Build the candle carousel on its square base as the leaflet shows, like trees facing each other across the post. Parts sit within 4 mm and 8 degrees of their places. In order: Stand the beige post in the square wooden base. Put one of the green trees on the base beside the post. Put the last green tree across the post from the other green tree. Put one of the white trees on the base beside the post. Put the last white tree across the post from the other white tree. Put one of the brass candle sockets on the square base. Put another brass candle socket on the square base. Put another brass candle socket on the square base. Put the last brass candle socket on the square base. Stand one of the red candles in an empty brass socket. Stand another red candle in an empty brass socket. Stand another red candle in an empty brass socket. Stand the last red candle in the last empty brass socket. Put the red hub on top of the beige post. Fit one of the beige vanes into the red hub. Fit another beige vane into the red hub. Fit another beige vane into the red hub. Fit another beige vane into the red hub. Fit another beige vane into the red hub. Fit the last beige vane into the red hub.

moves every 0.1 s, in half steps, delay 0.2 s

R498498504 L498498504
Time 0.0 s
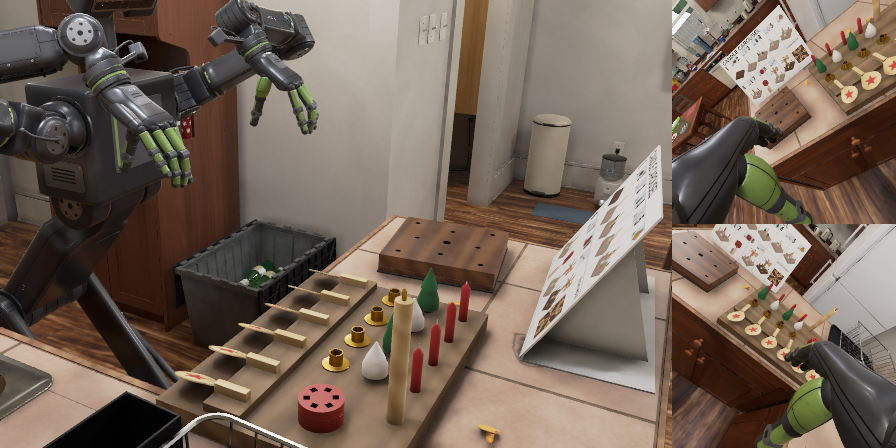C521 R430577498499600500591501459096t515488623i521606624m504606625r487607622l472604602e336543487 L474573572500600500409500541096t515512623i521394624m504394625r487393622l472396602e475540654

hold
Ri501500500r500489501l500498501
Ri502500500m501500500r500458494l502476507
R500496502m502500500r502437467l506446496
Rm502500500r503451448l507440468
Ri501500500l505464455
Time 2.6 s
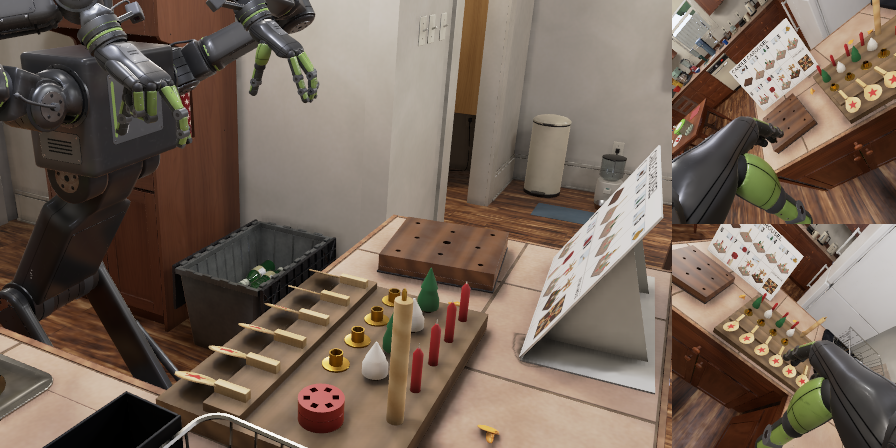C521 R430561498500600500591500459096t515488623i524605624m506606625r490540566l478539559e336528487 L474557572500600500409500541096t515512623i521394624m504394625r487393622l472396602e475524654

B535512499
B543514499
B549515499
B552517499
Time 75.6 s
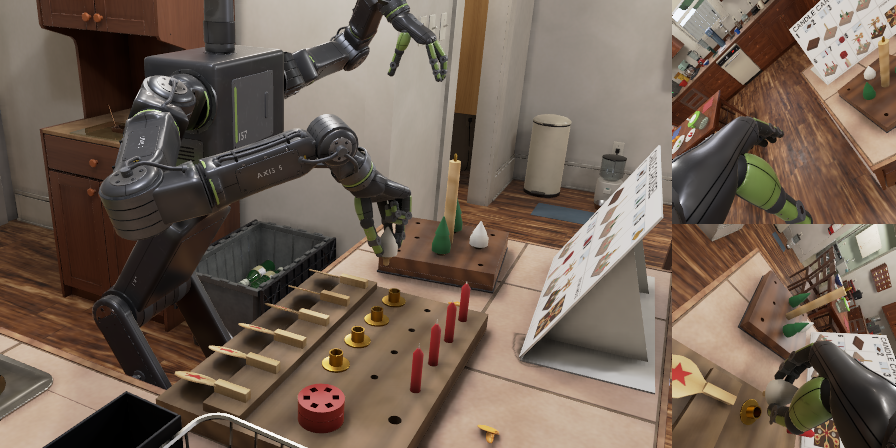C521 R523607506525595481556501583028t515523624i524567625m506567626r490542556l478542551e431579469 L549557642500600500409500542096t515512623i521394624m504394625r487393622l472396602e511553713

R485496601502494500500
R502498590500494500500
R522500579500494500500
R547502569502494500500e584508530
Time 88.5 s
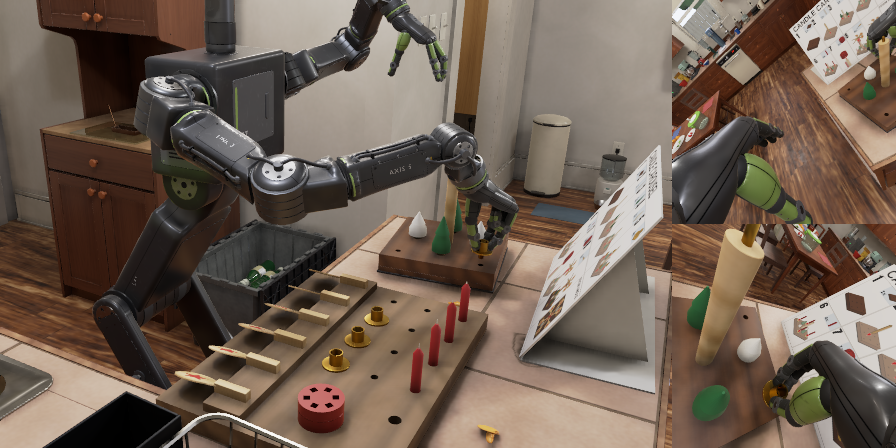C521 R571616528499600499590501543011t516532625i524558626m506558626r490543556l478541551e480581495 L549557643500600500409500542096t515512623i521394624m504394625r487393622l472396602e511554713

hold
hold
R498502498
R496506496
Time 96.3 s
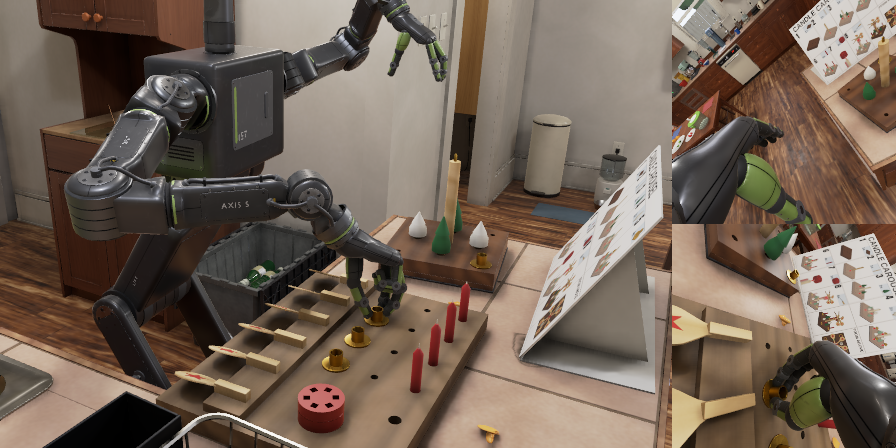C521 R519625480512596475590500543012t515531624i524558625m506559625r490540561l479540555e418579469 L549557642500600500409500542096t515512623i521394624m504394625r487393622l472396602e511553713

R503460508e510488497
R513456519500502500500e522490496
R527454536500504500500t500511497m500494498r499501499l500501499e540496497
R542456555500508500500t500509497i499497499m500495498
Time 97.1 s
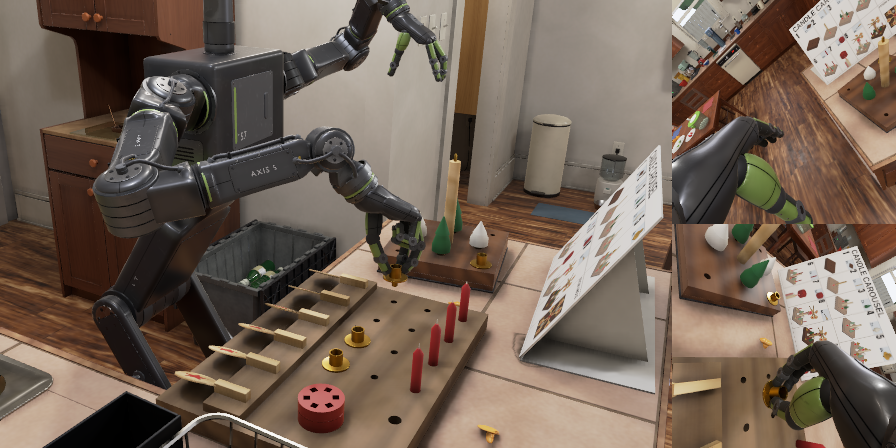C521 R528609491510596474593500538012t515531624i524557625m506559625r490542556l478542551e432578469 L549557642500600500409500542096t515512623i521394624m504394625r487393622l472396602e511553712

R568478579500512500500t500514496i499494498m500492497
R572482577500512500500t500509498i499497499m500495498
R575486573498510500500
R579486569498510498500m500494497
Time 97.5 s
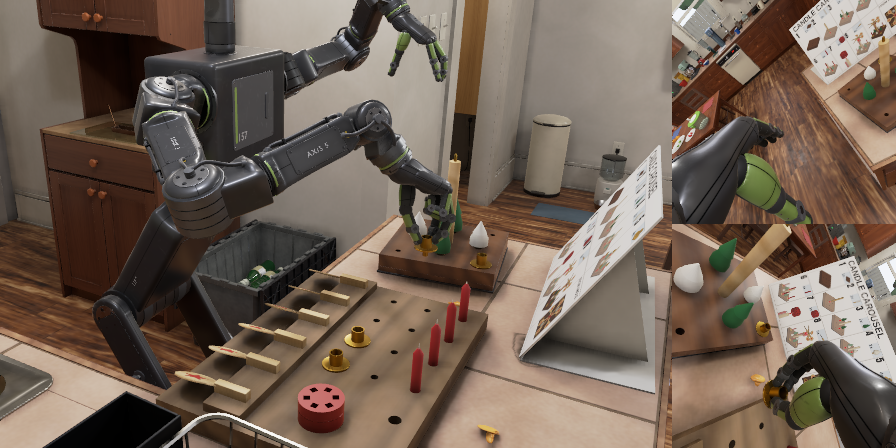C521 R543604509508596474595501530011t515532624i524557625m506559625r490543556l478542551e454579476 L549557643500600500409500542096t515512623i521394624m504394625r487393622l472396602e511553713

R583488564500510498500t500511497i499496499m500493497
R584492560500510500500t500513496i499495499m500492497e583482570
R582494560500510500500t500514495i499494498e580476577
R577496565500510498500t500514496m500492496e570478579
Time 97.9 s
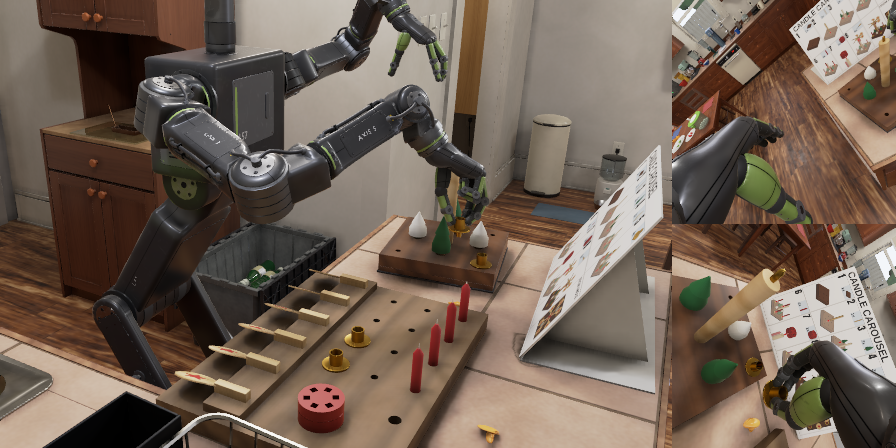C521 R561602525505596472598501522012t515531624i523557625m506559625r490543556l478542551e475578489 L549557643500600500409500542096t515512623i521394624m504394625r487393622l472396602e511554713

R567500569500510498500
R550504579500510498500
R532508588500510498500
R520518591500508498500e535490576
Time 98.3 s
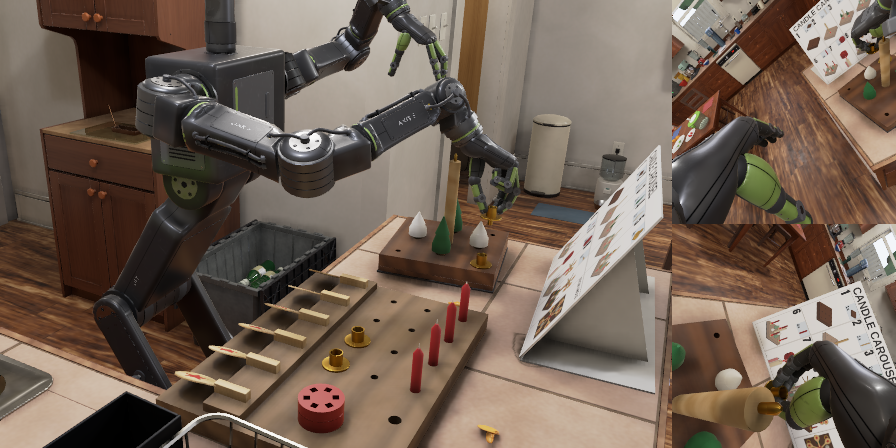C521 R576601538503596472599502515011t514532624i523556625m507559625r490543556l478542551e491573507 L549557643500600500409500542096t515512623i521394624m504394625r487393622l472396602e511553713

R516526585500508498500t501511497i499497499m499493497e529478568
R515532565500506498500t501510497i499498499m499494497e522470555
R513538543500504498500t501512497i499497499m499493497e515478543
R508540522t500513496i499495499m500492497e508502529
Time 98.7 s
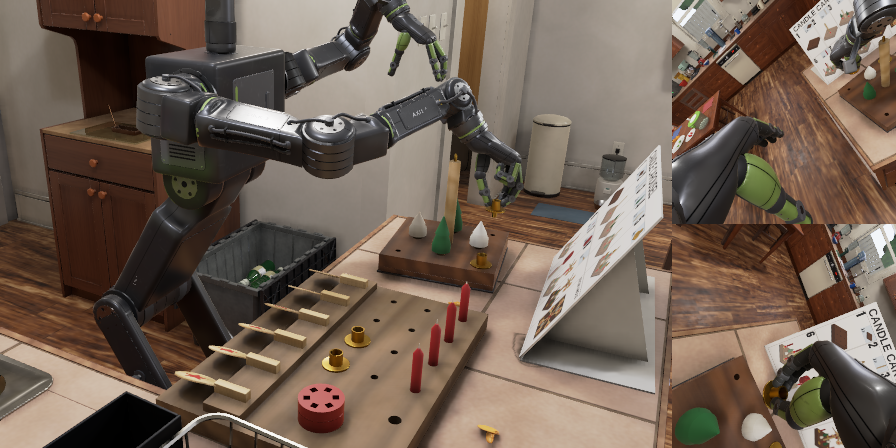C521 R583606559501596471600501507011t514531624i523556625m507559625r490543556l478542551e498570524 L549557643500600500409500542096t515512623i521394624m504394625r487393622l472396602e511553713

R503534508502502500500i499495498e503516520
R498520500t500511497m500493497e501514510
R496506500t500509497i500497499m500494497e500502504
R496498500
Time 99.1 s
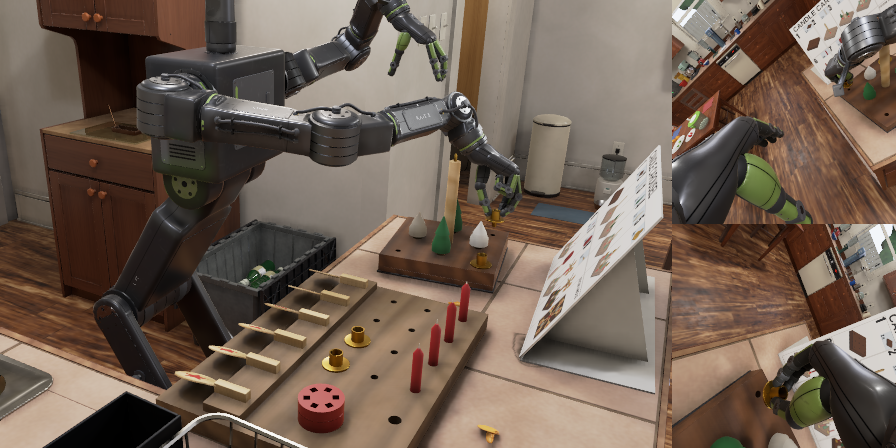C521 R586614566500596471600501505011t515532624i523557625m506559625r490543556l478542551e500569530 L549557643500600500409500542096t515512623i521394624m504394625r487393622l472396602e511553712

hold
hold
hold
hold
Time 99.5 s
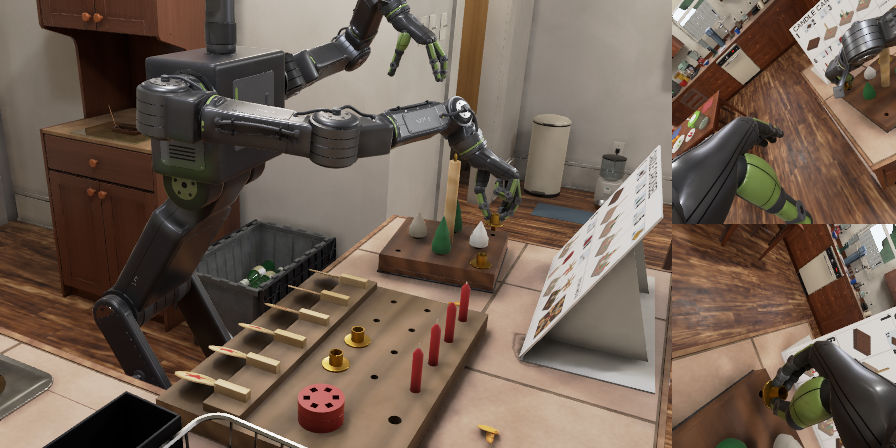C521 R586616566500596472600501505012t514532624i524557625m507560625r490543556l478542551e500569530 L549557643500600500409500542096t515512623i521394624m504394625r487393622l472396602e511553712

R498498496
hold
R496496498
hold
hold
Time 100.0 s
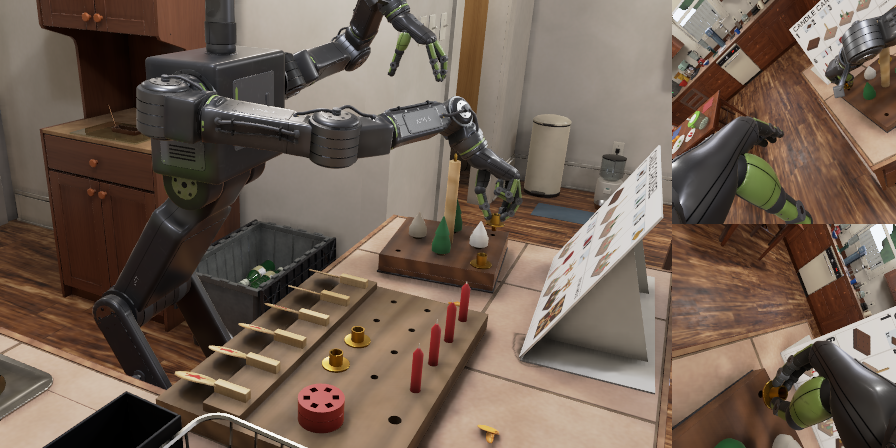C521 R586616565500596472600501505012t514532624i524557625m507560625r490543556l478542551e500569530 L549557643500600500409500542096t515512623i521394624m504394625r487393622l472396602e511553712

R496500502
R494504504
R494508504
R496508500
R500508496
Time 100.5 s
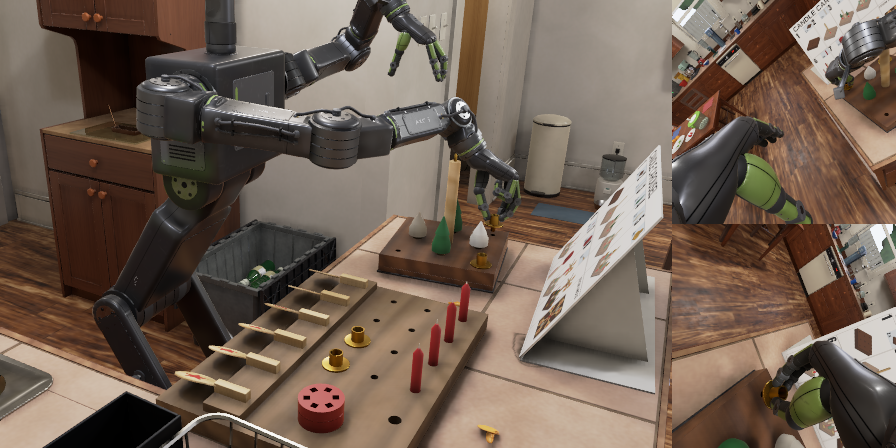C521 R585616566500596472600501505012t514532624i524557625m507560625r490543556l478542551e500570530 L549557643500600500409500542096t515512623i521394624m504394625r487393622l472396602e511553712

R499508492
R498508496
R496510498
R496516498t501511497m499493497
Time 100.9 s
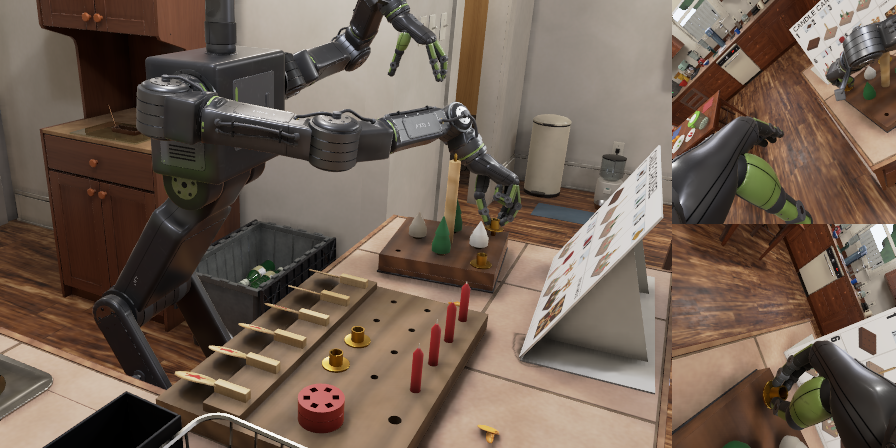C521 R586619566500596472600501505012t514532624i524557625m507560625r490543556l478542551e500571530 L549557643500600500409500542096t515512623i521394624m504394625r487393622l472396602e511553712

R496518498t502512497i499496499m499492497
R496516494t502513496i499496498m499491496
R497514492t501513496
Rm500492497
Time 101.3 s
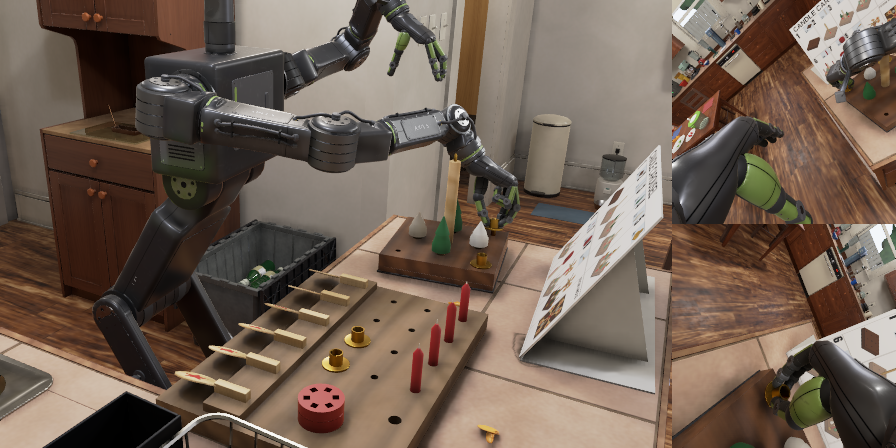C521 R586620567501596472600501505011t515532624i524556625m506559625r490543556l478542551e500572531 L549557643500600500409500542096t515512623i521394624m504394625r487393622l472396602e511553712

Rt499513496
R497508490
R497498490
R497488490
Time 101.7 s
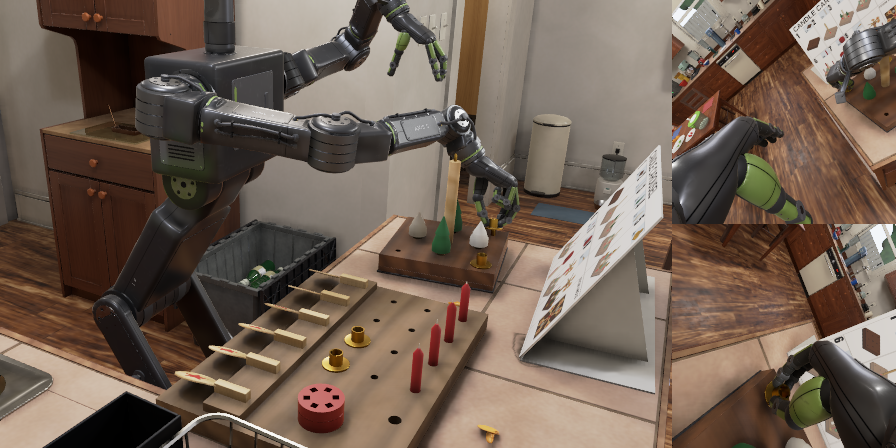C521 R586620567501596472600501505010t517532623i524556624m506559624r490543556l478542551e500572531 L549557643500600500409500542096t515512623i521394624m504394625r487393622l472396602e512553712

R497478492t498513496
R496472498t498510497i499497499m499492497
R494478502t498508498i499498500m500493497
Rm500493497
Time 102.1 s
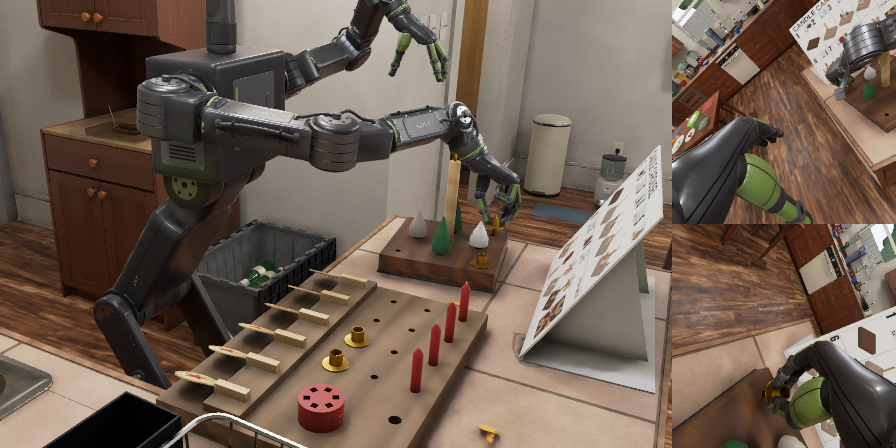C521 R586617565500596472600501505011t515532623i524556624m506560625r490543556l478542551e500571530 L550557642500600500409500542096t515512623i521394624m504394625r487393622l472396602e512553712

hold
hold
R498498498502506500500
R498498498506512500500
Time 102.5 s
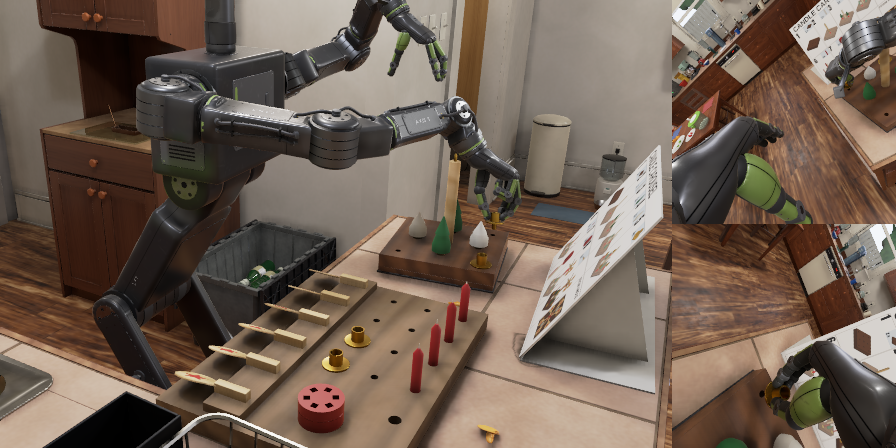C521 R586616566500596472600501505011t514531624i523556625m507560625r490543556l478542551e500570530 L549557643500600500409500542096t515512623i521394624m504394625r487393622l472396602e511553712

R498498496512520499500
R500498496514526499500e503492514
R500498496516530499500e505486516
R500496496516530499500t500510497
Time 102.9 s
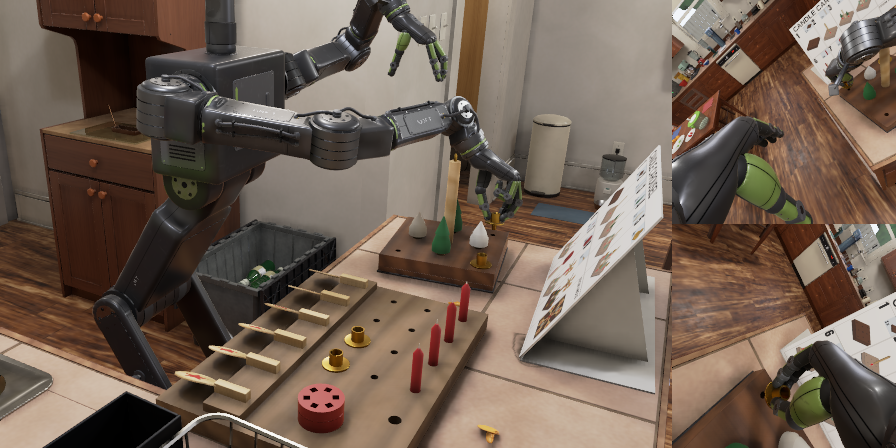C521 R586616565497597478600501493011t514531624i523556625m507560625r490543556l478542551e500570531 L549557643500600500409500542096t515512623i521394624m504394625r487393622l472396602e511553712

R498498494516532499500t500509498
R498498496518532499500
R498498496516530499500
R498498496514526499500
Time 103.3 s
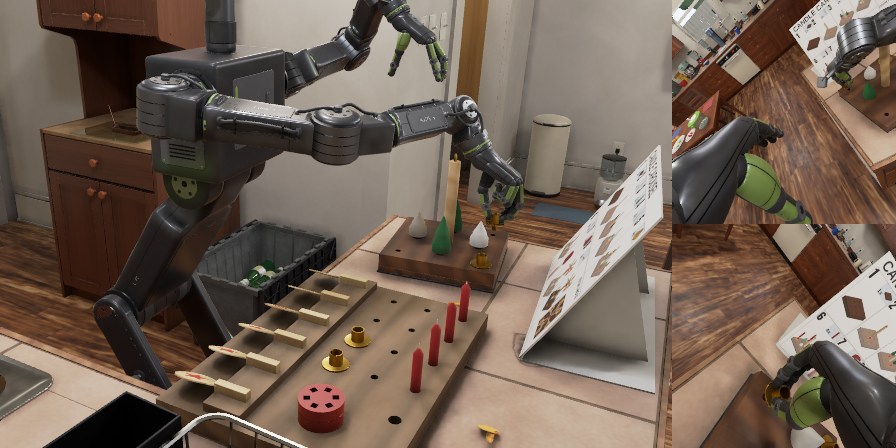C521 R586616565494599491595503470011t514532624i523556625m507560625r490543556l478542551e501569533 L549557643500600500409500542096t515512623i521394624m504394625r487393622l472396602e511553712

R498498496510520499500e503490510
R498498498508512499500
R498496498504506500500t500510497
Rt500509497i500499499
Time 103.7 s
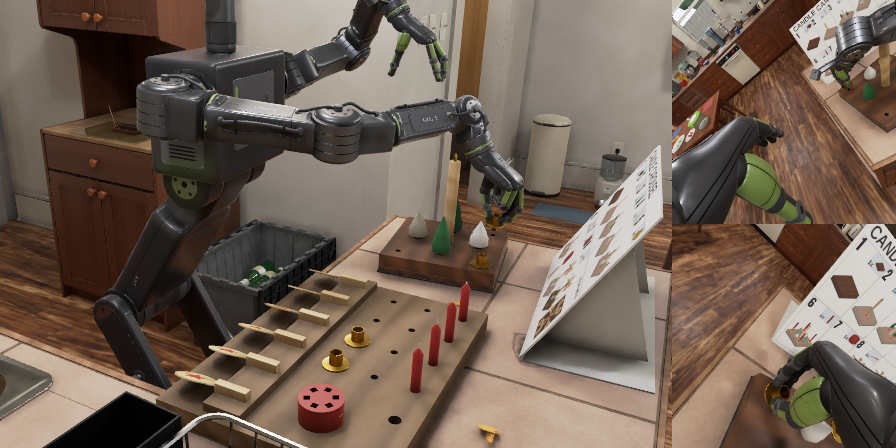C521 R587616565494600502589506454011t514532624i523556625m507560625r490543556l478542551e501568535 L549557643500600500409500542096t515512623i521394624m504394625r487393622l472396602e511553712

hold
hold
R494498500496500498500
R492500501492500497500
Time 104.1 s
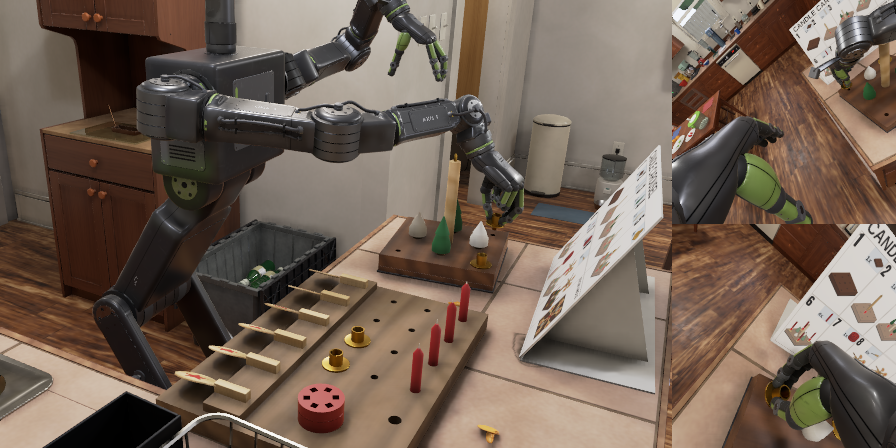C521 R587616565494600503588507453011t514532624i523557625m507560625r490543556l478542551e501568535 L549557643500600500409500542096t515512623i521394624m504394625r487393622l472396602e512553712

R492500501490500497500
R494502498490500497500
R494504500
R496506498
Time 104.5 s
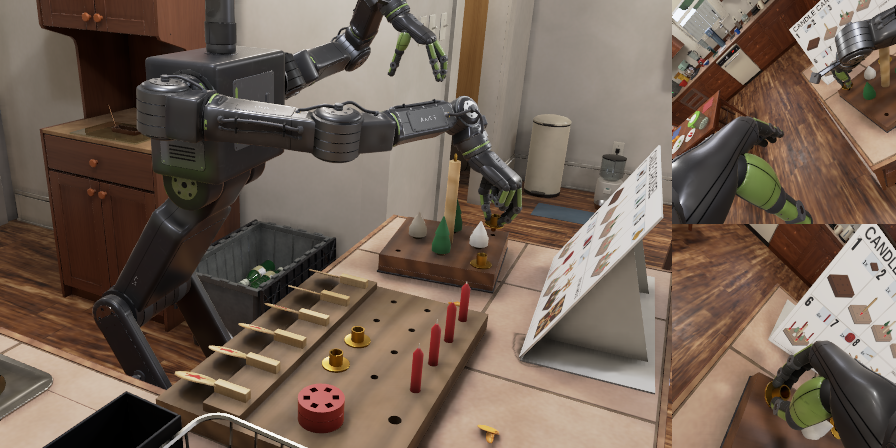C521 R586617565496600497588502453011t514532624i524557624m507560625r490543556l478542551e501568535 L549557643500600500409500542096t515512623i521394624m504394625r487393622l472396602e511553712

R496508496498500500500
R496508494
R496506498
R498504498
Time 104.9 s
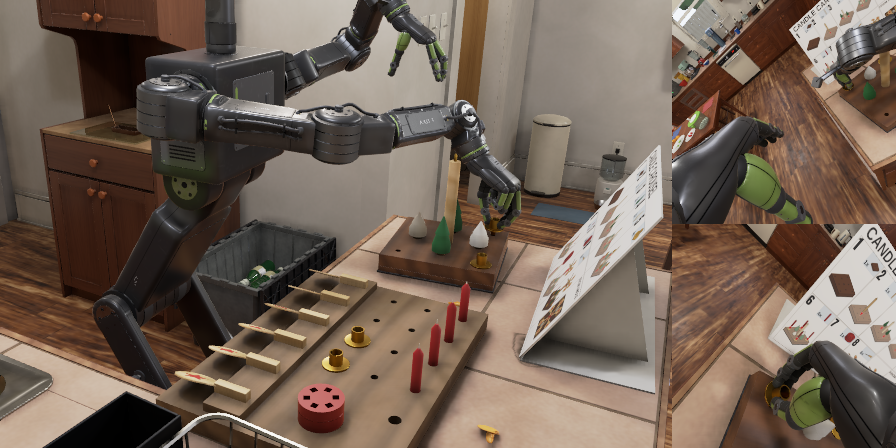C521 R586619565496600495588501453011t514532624i524557624m507560625r490543556l478542551e501569535 L549557643500600500409500542096t515512623i521394624m504394625r487393622l472396602e511553712

Ri500499500m499492496
hold
hold
R496506498
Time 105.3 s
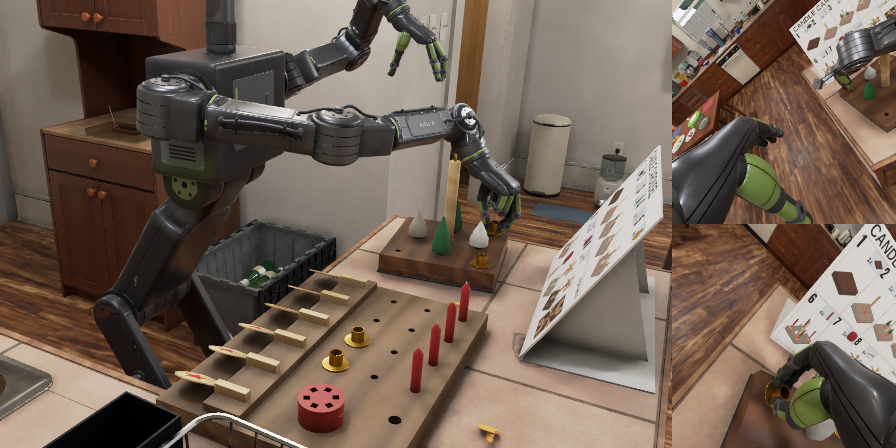C521 R586620565496600495588501453011t515532624i524557625m506559625r490543556l478542551e501570535 L549557643500600500409500542096t515512623i521394624m504394625r487393622l472396602e512553712

R496514498
R496512498
hold
Rt500511497i499498500
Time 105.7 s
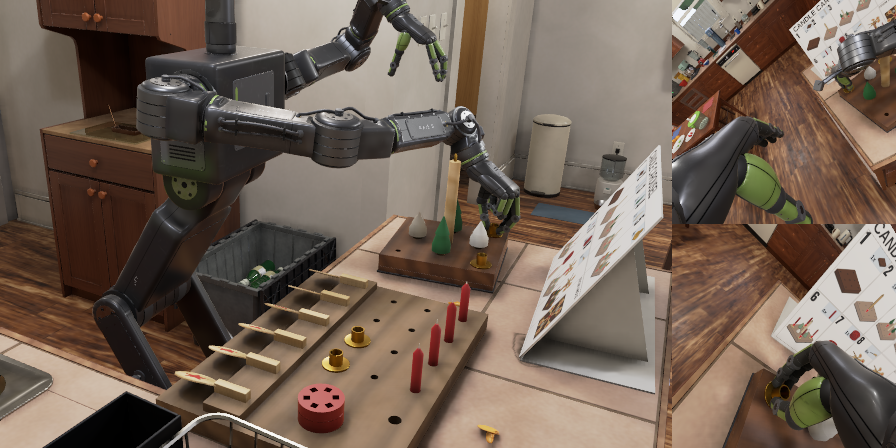C521 R586622565497600495588501453011t515532624i524557625m506559625r490543556l478542551e501571536 L549557643500600500409500542096t515512623i521394624m504394625r487393622l472396602e512553712

Rt500512496i499498499m500492496
Rt500510497m500493497
Rt500503499i500499499m500498499
R496500496t500499500i500501500m500501500
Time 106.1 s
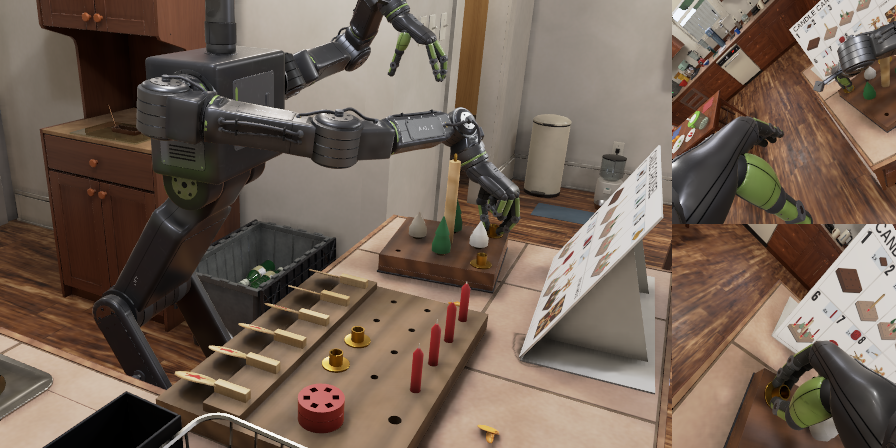C521 R586623565497600495588500453011t515532624i523556625m506559625r490543556l478542551e501571536 L549557643500600500409500542096t515512623i521394624m504394625r487393622l472396602e512553712

Rt499497500i500504500m500503500
Rt499495500i500506500m500505500
Rt499488500i501516500m500512500r500498503l501498502
Rt500490500i500517500r500499503l500499502
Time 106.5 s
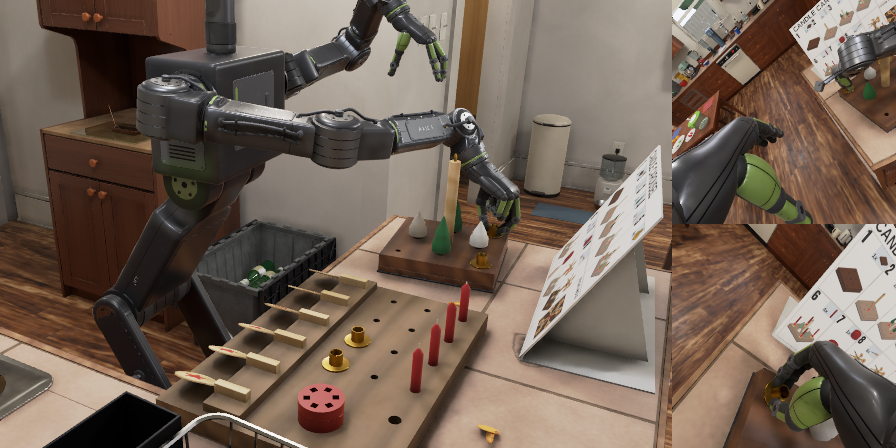C521 R586623565497600495588501453016t515529624i523559624m507561625r490543556l478542551e501571535 L549557643500600500409500542096t515512623i521394624m504394625r487393622l472396602e512553712

Rt500496501i500515501r500498506l500498505
R498494502i500502501r500499504l500499504
R498480502t500502500
R496462498i500496500r500500502l500500502
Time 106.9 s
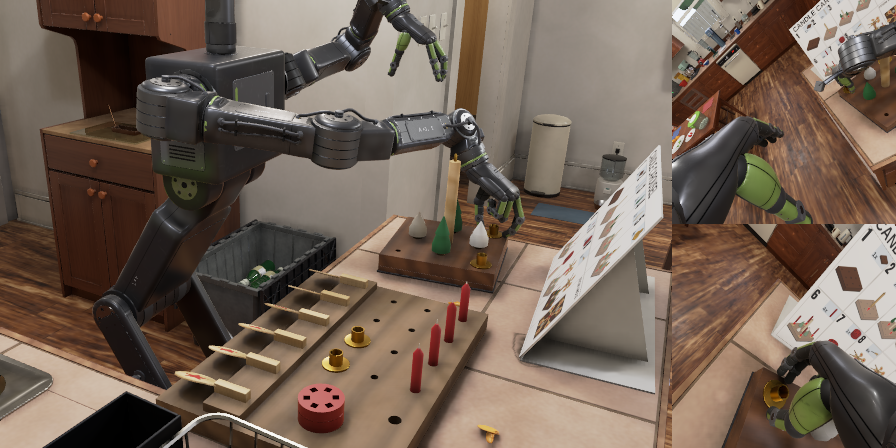C521 R586623564496600495588501453040t515519624i524577625m507572625r490541561l478540555e501571535 L549557643500600500409500542096t515512623i521394624m504394625r487393622l472396602e512553712

R494444494502498500500r500500502e499470490
R489436487502496500500r500500502l501500502e499464480
R484438473500494500500r500500502e491466463
R479446457500490498500
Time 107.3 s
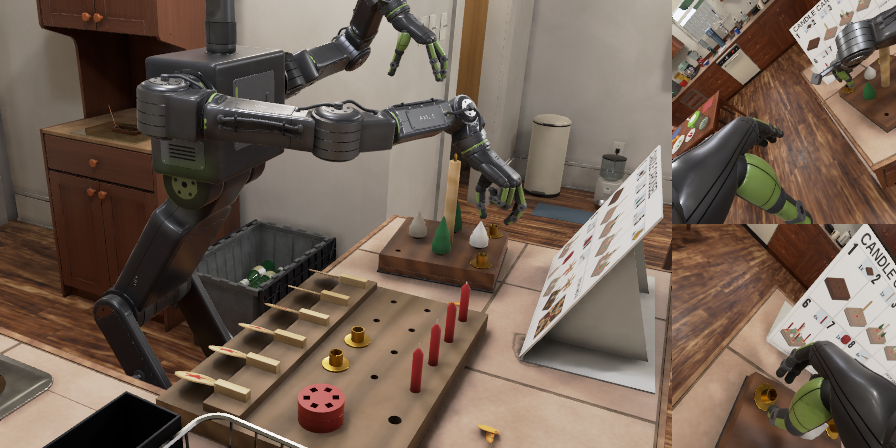C521 R586614564497600495589501454037t515521624i524573625m507573625r490541564l478539558e501568534 L549557643500600500409500542096t515512623i521394624m504394625r487393622l472396602e511553712

R477454433502486500500l500500501
R478458415502482500500r500499501e468480418
R473472406502478500500e462486412
R465480404502476498500e451496409
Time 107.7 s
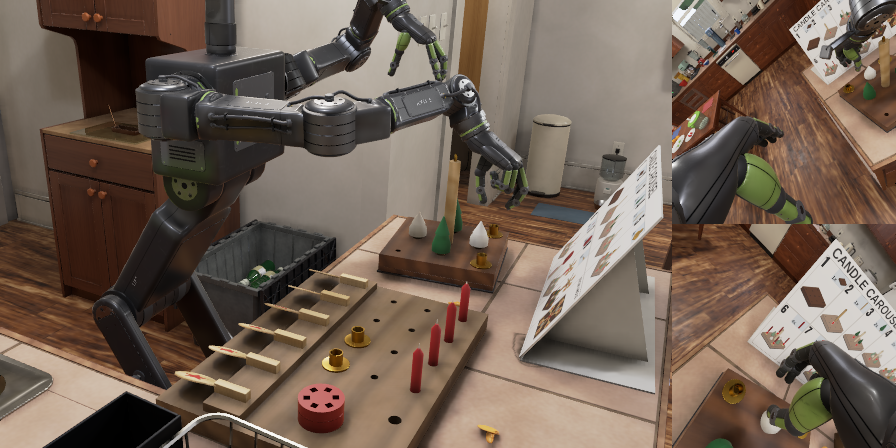C521 R582603553497600495592501462037t515521624i524573625m507573625r490541565l479539559e498562522 L549557643500600500409500542096t515512623i521394624m504394625r487393622l472396602e512554712

R451486409502476498500e441504408
R438494416500476500500e434510412
R426492425500476500500e426510417
R419498432502476500500e418510422
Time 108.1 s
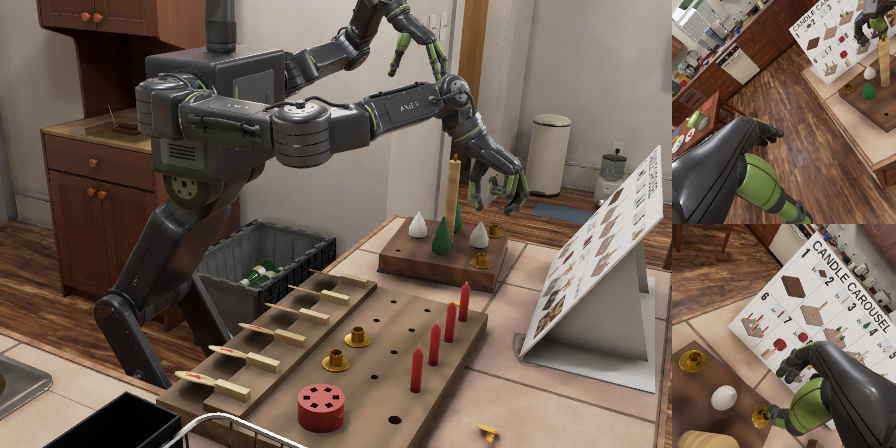C521 R574600533499600496598500479037t515521624i524573625m507573625r490540566l479539560e487561501 L549557642500600500409500542096t515512623i521394624m504394625r487393622l472396602e511553713

R417502434502476500500
R417504434502476500500
R417508434502474502500
R419508432502474502500
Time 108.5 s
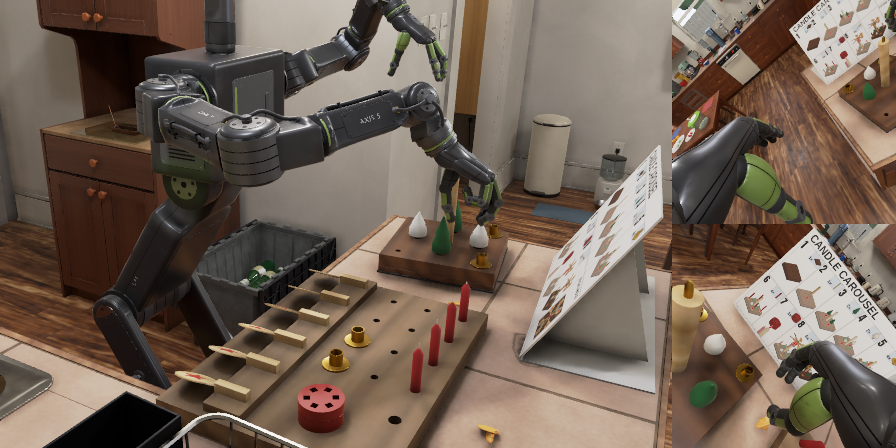C521 R558600517500600496600500497037t515521624i524573625m507573625r490540566l479539560e470563483 L549557643500600500409500542096t515512623i521394624m504394625r487393622l472396602e511553713

R423510427502476500500
R424510425502476500500
R428512423502476502500
R430512421502474502500e425498485
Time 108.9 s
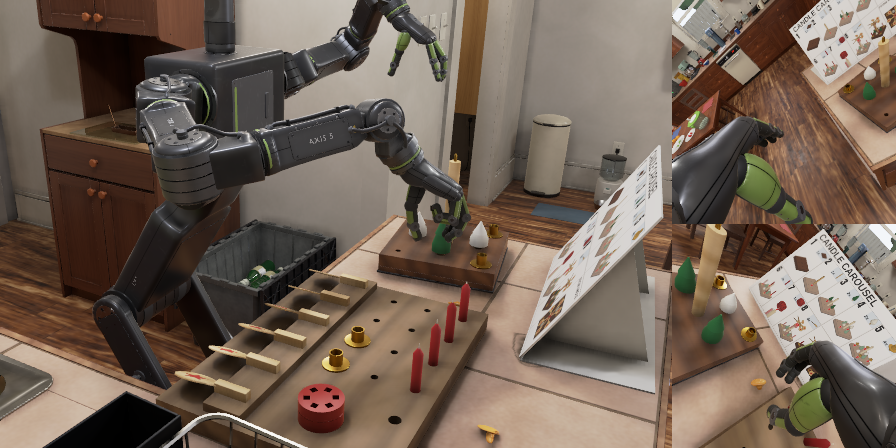C521 R541603502501600498599500516037t515521624i524573625m507573625r490540566l479539560e449566472 L549557643500600500409500542096t515512623i521394624m504394625r487393622l472396602e511553713

R432516419500474500500
R434516418500476500500
R436520420502476502500
R438522422502476500500
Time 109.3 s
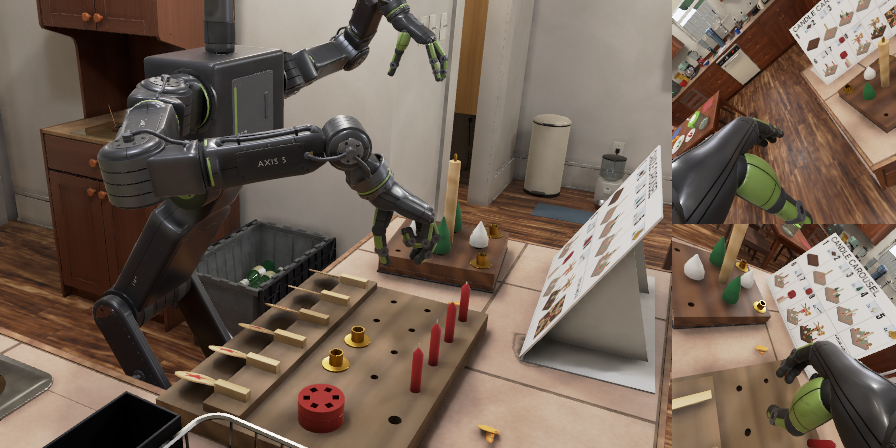C521 R528605486501600499595500532037t515521624i524573625m507573625r490540566l479539560e432567468 L549557642500600500409500542096t515512623i521394624m504394625r487393622l472396602e511553713

R443528430500478500500
R450532439500480502500
R467532460500486500500
R482528477498492500500
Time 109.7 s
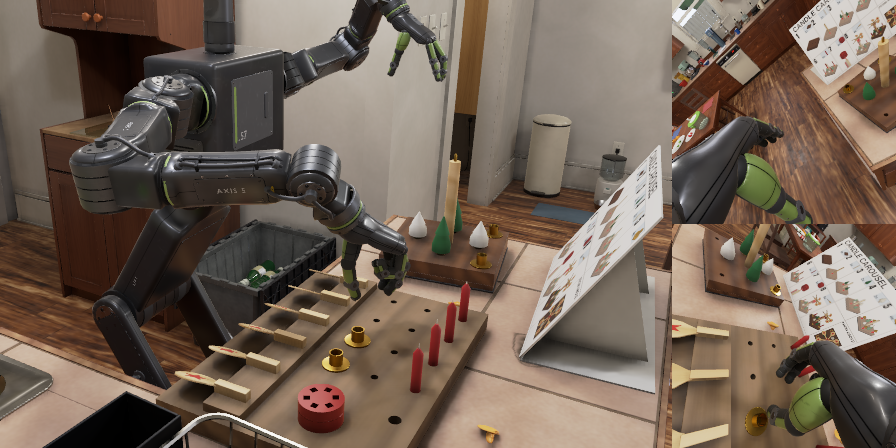C521 R514612467500600500587500550037t515521624i524573625m507573625r490540566l479539560e422569467 L549557642500600500409500542096t515512623i521394624m504394625r487393622l472396602e511553713

R491516491
R496504500
hold
hold
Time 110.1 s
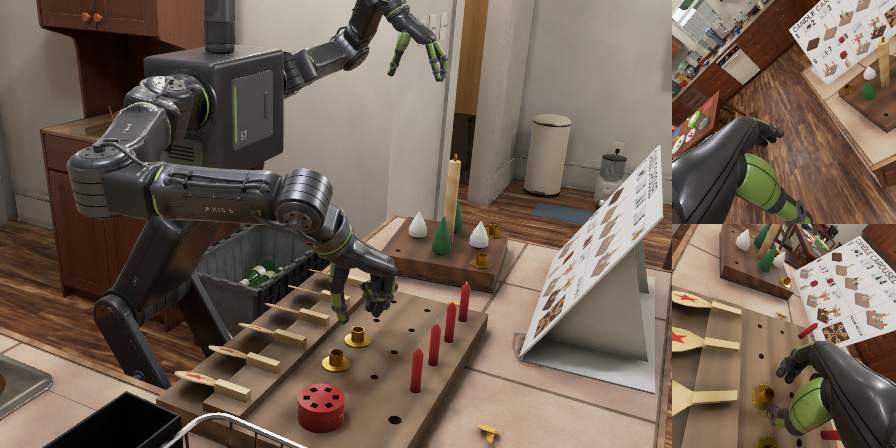C521 R511617463500600500584500554037t515521624i524573625m507573625r490540566l479539560e421570468 L549557642500600500409500542096t515512623i521394624m504394625r487393622l472396602e511553713

hold
hold
R500498502
R500498504
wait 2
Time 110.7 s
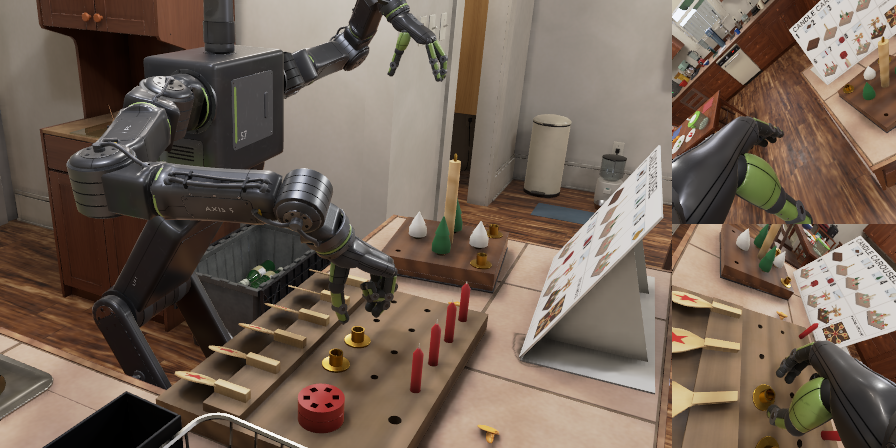C521 R511617463500600500584500554037t515521624i524573625m507573625r490540566l479539560e421570468 L549557642500600500409500542096t515512623i521394624m504394625r487393622l472396602e511553713

hold
R498516500t500504500i500496500m500496500
R496534500
R496540502t500504500i500495500m500496500
R498532502t500504500i500495500m500496500
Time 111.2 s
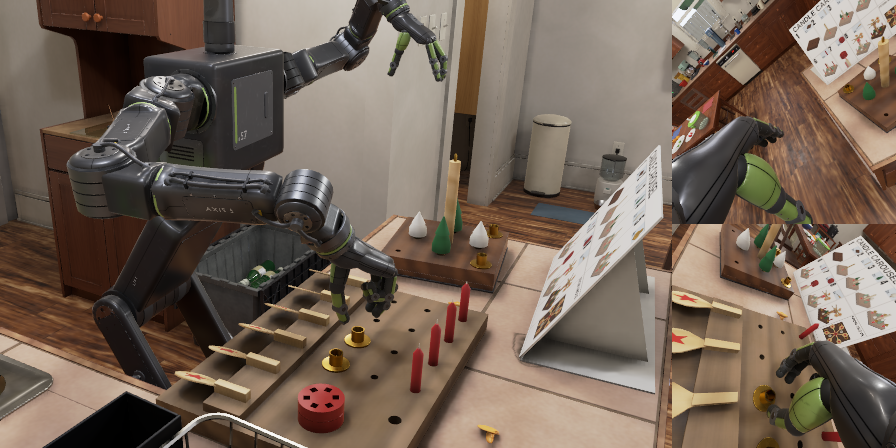C521 R511618463500600500584500554035t515522624i524572625m507572625r490540566l479539560e421571468 L549557642500600500409500542096t515512623i521394624m504394625r487393622l472396602e511553713

R498518502i500496500m500496500
Rt500503500i500495500m500496500
Rt500504500i500495500m500496500
Ri500495500m500496500
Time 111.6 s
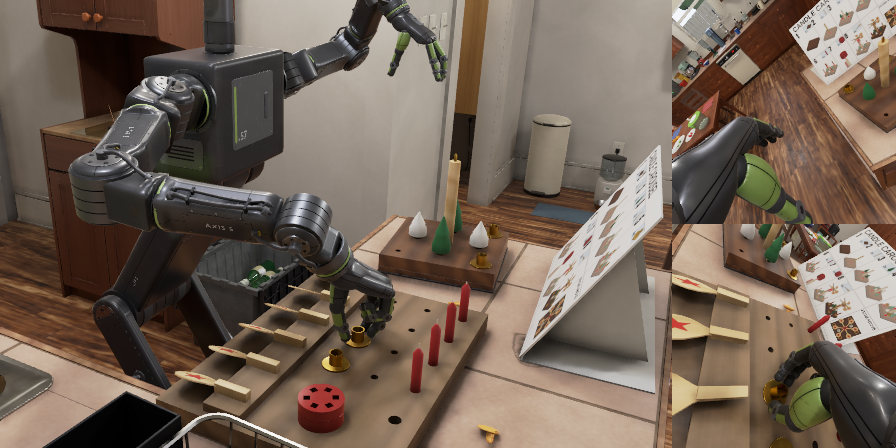C521 R511626463500600500584500554024t515527624i524566625m506566625r490540566l479539560e421573468 L549557642500600500409500542096t515512623i521394624m504394625r487393622l472396602e511553713

Rt500504500i500495500m500496500
Rt500504500i500495500m500496500
Rt500499500m500501500
Rt500505498i499498499m500498499r500500499l500500499
